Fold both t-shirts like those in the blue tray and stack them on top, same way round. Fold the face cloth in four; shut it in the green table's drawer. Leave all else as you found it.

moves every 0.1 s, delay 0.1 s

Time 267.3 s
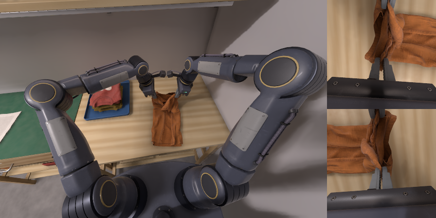C555 R516636366475596510495488599004e562543298 L486636365524596513505512401008e409575310 E493554

hold
hold
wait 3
R500495496501500500500 L500496497501500500500
R501491494 L500491494
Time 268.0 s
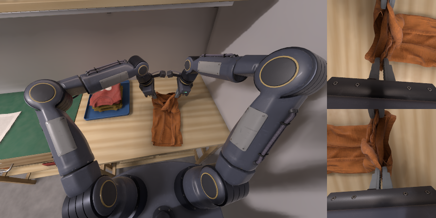C555 R516636366475596510495488599004e562543298 L486636365524596513505512401008e409575310 E493554

R501487490502500500500 L499486490502500500500
R502485487 L499485487
R502483483502500500500 L499483483502500501500
R503483480502500500500 L499483479502500501500
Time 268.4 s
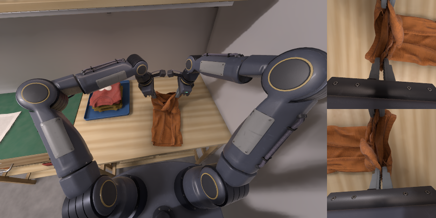C555 R516632363475596512495486599004e564541293 L485632362524596515505514401008e408572307 E493554

R503486478502500500500 L499486477503500500500
R502491477502500500500 L499492477
R502498476502500500500 L499498476502500500500e491493488
R502504475503500500500 L500504475502500500500
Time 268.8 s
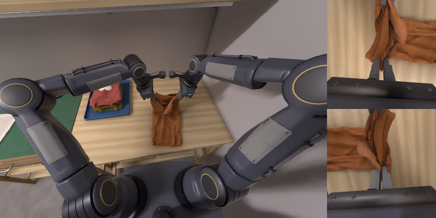C555 R518627355475596515495483598004e567538283 L485627353523596518505517402008e405565300 E493554

R502509473 L500509473502500500500
R502512473502500500500 L500512473503500500500
R502515474502500500500 L500514474
R501516475503500500500 L500516475502500501500
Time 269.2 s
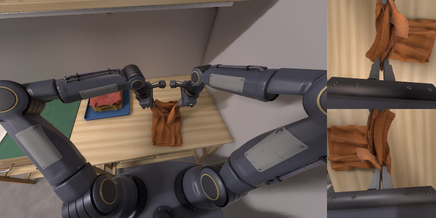C555 R518630344475595518496480598004e569536275 L485630343524595521505521402008e402562295 E493554

R501516475 L501516476502500501500
R502516477502500500500 L501516476502500500500
R502517478502500500500 L501517478e499499497
R501518478502500500500 L500519478501500500500e500500499
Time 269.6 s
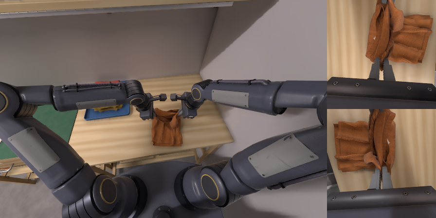C555 R519637335475594521496477597004e571536271 L485637333523594524505523403008e402559292 E493554

R501519478 L500520479502500500500e502499500
R501520480501500500500 L500519480
R501520481 L501520480
R501519482501500500500 L501519481
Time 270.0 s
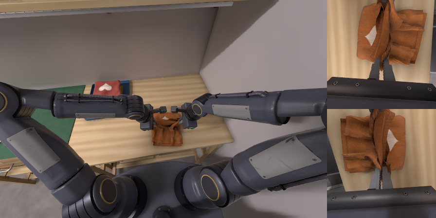C555 R519645326475594523496475597004e571536270 L486645325523594526505526403008e403559292 E493554

R501516484 L500517484
R501514487 L500514487
R500511490 L500510491
R500508493 L500507493
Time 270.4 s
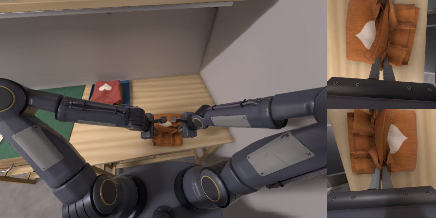C555 R519652320474594524496474596004e569536273 L486652319523594526505525403008e405559294 E493554

L500504496
hold
L500500499
hold
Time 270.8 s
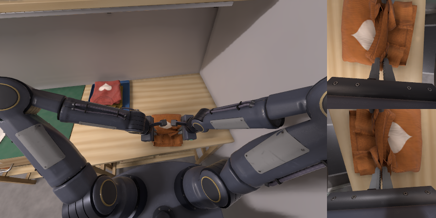C555 R519654319474594524496474597004e568536274 L486654317523594526505525403008e406559295 E493554

R501499499500500500514 L500499499501500500510
hold
R500500499
L499500499
hold
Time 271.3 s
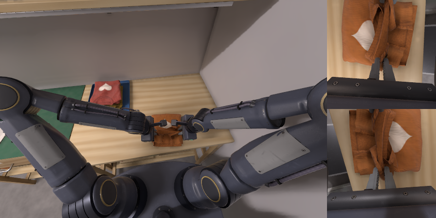C555 R520654319474594524496474597018e568536274 L486654317523594526505526404008e406559294 E493554

R500499499
hold
hold
R500499499500500500508 L500499499500500500508
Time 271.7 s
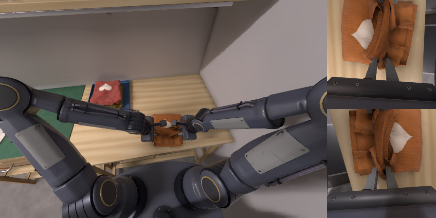C555 R519654318474594524496474597018e568536274 L486654317523594526505526404018e406559294 E493554

R500499499499500500500 L501499499498500500500
R500499499497500500522 L501499499497500500514
R500499499496500499500 L501499499495500500500
R499499499495500499532 L501498499494500500514
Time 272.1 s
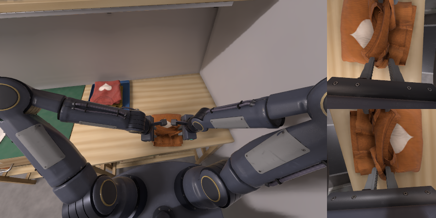C555 R519654318474594522496476597022e569536274 L486654317523594524505524403039e406559295 E493554

R499499498494500500500 L501498498494500500500
R499498498493500500517 L501499498494500500514
R499498498493500500500 L502499498494500500500
R498498499494500500508 L501498499494500499508
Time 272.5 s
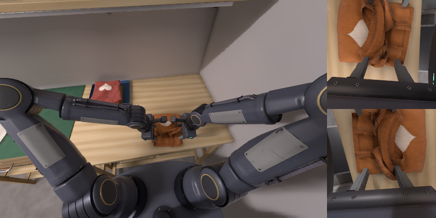C555 R519654318475596514496485599067e569536276 L486654317523596516505515401067e404562296 E493554

R499499498495500500500 L501498499494500499500
R499499498496500500500 L501499499496500500500
R500499499 L501499498498500500500
hold
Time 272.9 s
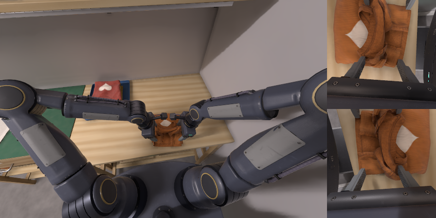C555 R519654318475597506495492600075e569537278 L487654317524597508505508400075e403564298 E493554

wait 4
L500500500
hold
hold
L501500499
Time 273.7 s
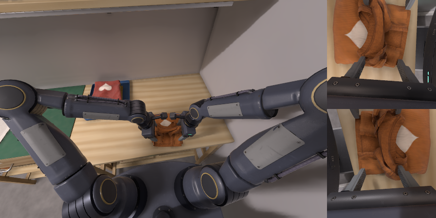C555 R519653318475597506495493600075e569537278 L487653317524597508505507400075e403564298 E493554

hold
hold
R500499500499500500500 L500499501499500500500
R499499501498500500500 L500500502498500500500
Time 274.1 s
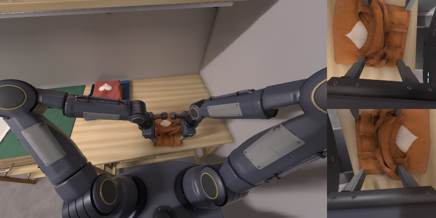C555 R519653318475597506495493600075e569537278 L487654317524597508505507400075e403565298 E493554

R499499501496500500500 L500501503497500500500
R499498501495500500500 L500501503495500500500
R500498501494500499500 L500501504494500500500
R500498501494500499500 L501500503493500500500
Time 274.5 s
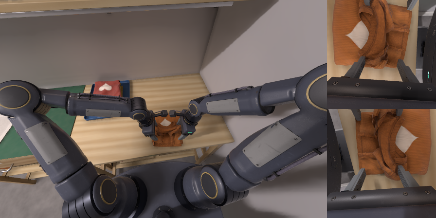C555 R518653319475597500495499600075e569537280 L487654318524597502505501400075e403567300 E493554

R500499499493500500500 L502500501493500500500
R499499497492500500500 L502500499492500499500
R499499496492500500500 L503500496492500499500
R498498494492500500500 L503499494491500500500e499513509
